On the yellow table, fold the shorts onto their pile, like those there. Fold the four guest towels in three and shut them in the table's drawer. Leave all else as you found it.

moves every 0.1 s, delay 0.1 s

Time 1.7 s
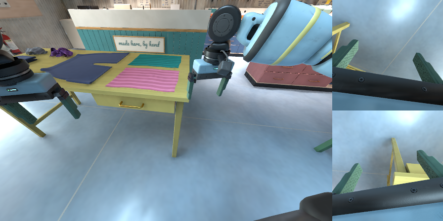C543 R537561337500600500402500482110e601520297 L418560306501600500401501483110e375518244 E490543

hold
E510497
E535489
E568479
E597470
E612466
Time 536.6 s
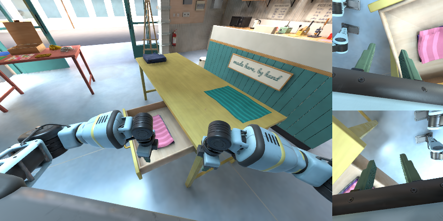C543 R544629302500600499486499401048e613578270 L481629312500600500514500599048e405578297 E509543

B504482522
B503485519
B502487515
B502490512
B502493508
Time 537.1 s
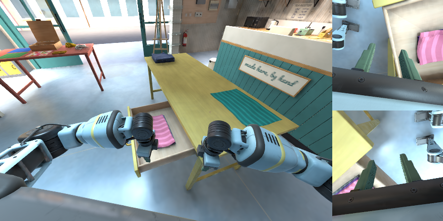C543 R544629302500600499486499401048e613578270 L481629312500600500514500599048e405578298 E509543

B501496504
hold
B500499501
B501497501
B502495502
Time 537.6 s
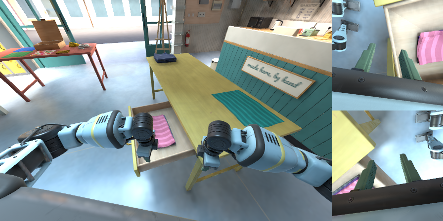C542 R544628303500600500486500401048e613578269 L481628312500600500514500599048e406578298 E509543

B502493502
B502491503
B503489503
B504488504
B504487504
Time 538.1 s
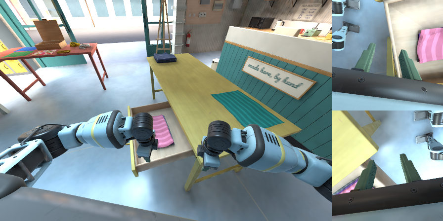C542 R544628303500600500485500401048e614578270 L481628312500600500514500599048e406578298 E509543

B504485505
B505483505
B506481506
B506479506
B506478507
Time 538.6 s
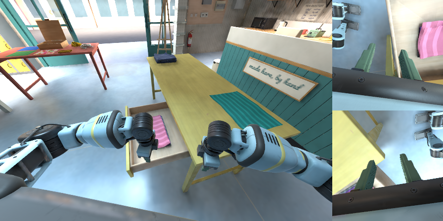C542 R544629303500600500485500401048e614578270 L481628312500600500514500599048e406578298 E509543

B507477507
B508476508
B508474508
B508473509
B508472509
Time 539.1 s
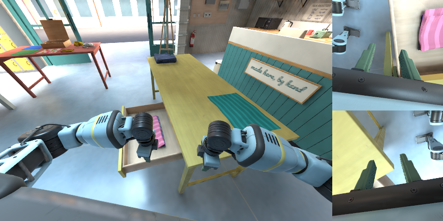C543 R544629302500600499485500401048e614578270 L481629312500600500514500599048e406578298 E509543

B509470509
B509469509
B510468510
B510467511
B511466511
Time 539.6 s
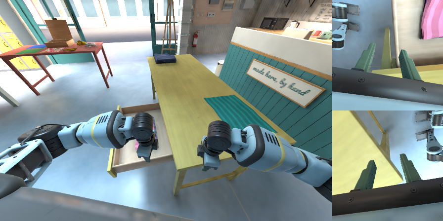C543 R544629303500600500486500401048e615578270 L481628312500600500514500599048e407578298 E509543

B511465511
B511464511
B511463511
B511463512
B511463512
